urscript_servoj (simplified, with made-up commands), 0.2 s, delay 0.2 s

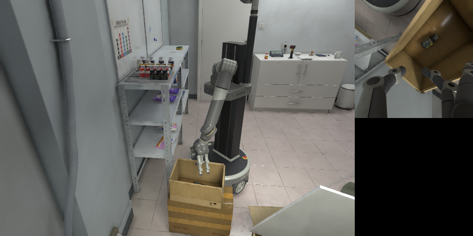R joints -50 67 -16 94 -14 29 -38, 529 243 637, 13 -29 -95, 20 94 -26, 40, tips 0 -32 176, 30 123 159, 0 31 178, -30 125 157. Torso joints 745. Base. Camera 1325 1140 1577, -53 -72 -46, -80 60 -3
servoj([-0.8686, 1.1742, -0.2820, 1.6472, -0.2468, 0.5119, -0.6658])
rq_move(188)
set_thumb([0.000, -0.032, 0.176])
set_index([0.030, 0.123, 0.159])
set_middle([0.000, 0.031, 0.178])
set_ring([-0.030, 0.125, 0.157])
set_torso([0.745])
set_base([0.000, 0.000, 0.0000])

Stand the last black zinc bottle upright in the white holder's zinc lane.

servoj([-0.7750, 1.1391, -0.1842, 1.7109, -0.0330, 0.3580, -0.4630])
set_index([0.030, 0.125, 0.157])
set_base([0.000, 0.000, 0.0001])
